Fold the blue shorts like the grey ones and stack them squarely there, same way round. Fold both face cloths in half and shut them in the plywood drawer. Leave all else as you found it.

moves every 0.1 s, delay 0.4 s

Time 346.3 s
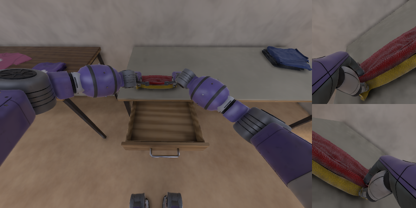C552 R530613377500597524502476597005t514542624i518562625m504563626r487555622e575571282 L474613377500597524498524403004t515454623i521435625m504435625r487440622e422545294 E500552

R500489501 L499488501
R500489501 L500489501
R500490501 L500490500
R500494500 L500494500
hold
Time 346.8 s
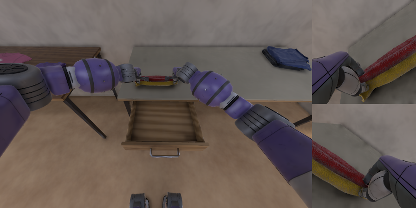C552 R530607378500597524502476597005t514542624i518562625m504563626r487555622e576569283 L474607378500597524498524403004t515454623i521435625m504435625r487441622e420542294 E500552

hold
hold
R501493500 L500494500e500493501
R501486500 L501486499
R502482499 L501482499
R502483497 L502483498
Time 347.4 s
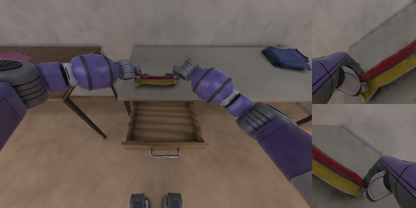C552 R530603378500597524502476597005t514542624i518562625m504563626r487555622e577568283 L474603378500597524498524403004t515454623i521435625m504435625r487441622e420540294 E500552

R504482496e508491502 L503482497
R505483495 L505482495
R507485491 L507485491
R509488488 L509488488501500500500
R510492484 L510492485
